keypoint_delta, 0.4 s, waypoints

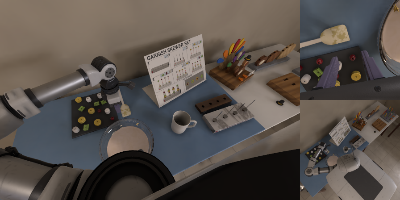R -158 487 344, 0 100 0, 34 0 -94, 46. Base. Head -22 52. Camera 605, 0 79 62, 100 0 0

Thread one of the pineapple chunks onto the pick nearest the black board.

R379540461499501498499500498 B500500500
